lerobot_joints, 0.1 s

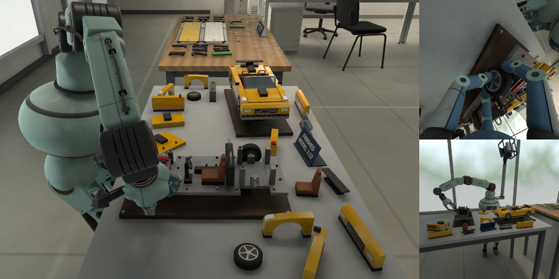R joints 65 68 44 19 98 -162, 263 -490 69, -1 57 -82, -2 82 57, 32, tips 0 -2 143, 33 15 146, -32 10 145. Torso joints 278. Base. Camera 396 -1085 550, -2 87 -49, 100 2 0
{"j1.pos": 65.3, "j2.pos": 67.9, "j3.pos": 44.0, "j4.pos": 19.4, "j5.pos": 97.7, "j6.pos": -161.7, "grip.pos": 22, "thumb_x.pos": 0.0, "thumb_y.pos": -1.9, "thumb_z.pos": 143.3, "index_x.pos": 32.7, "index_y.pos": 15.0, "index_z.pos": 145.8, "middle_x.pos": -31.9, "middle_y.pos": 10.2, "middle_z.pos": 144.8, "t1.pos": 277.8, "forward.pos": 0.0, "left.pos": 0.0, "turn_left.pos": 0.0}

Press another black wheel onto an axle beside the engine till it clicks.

{"j1.pos": 65.3, "j2.pos": 67.9, "j3.pos": 44.0, "j4.pos": 19.4, "j5.pos": 97.7, "j6.pos": -161.8, "grip.pos": 12, "thumb_x.pos": 0.0, "thumb_y.pos": 9.0, "thumb_z.pos": 136.5, "index_x.pos": 5.0, "index_y.pos": 2.6, "index_z.pos": 133.8, "middle_x.pos": -3.7, "middle_y.pos": -0.2, "middle_z.pos": 133.5, "t1.pos": 277.8, "forward.pos": 0.0, "left.pos": 0.2, "turn_left.pos": 0.0}
